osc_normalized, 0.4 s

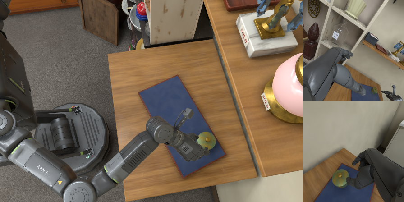R 633 -469 165, 56 14 -82, 26 -97 0, 24, tips 15 19 124, 15 74 125, 6 44 74, -10 41 66, -21 39 59. L 383 155 548, 42 -83 -36, -90 -43 -6, 96, tips 15 12 123, 21 -106 124, 4 -106 125, -13 -107 122, -28 -104 102. Camera 389 -572 1041, 14 35 -93, 93 -36 1

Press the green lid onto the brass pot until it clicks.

[-0.147, -0.041, 0.063, 0.000, 0.000, 0.000, 0.49, 0.000, 0.000, 0.000, 0.000, 0.000, 0.000, 0.000, 0.000, 0.000, 0.000, 0.000, 0.000, 0.000, 0.000, 0.000, -0.004, -0.001, 0.001, 0.000, 0.000, 0.000, -1.00, 0.000, 0.000, 0.000, 0.000, 0.000, 0.000, 0.000, 0.000, 0.000, 0.000, 0.000, 0.000, 0.000, 0.000, 0.000]
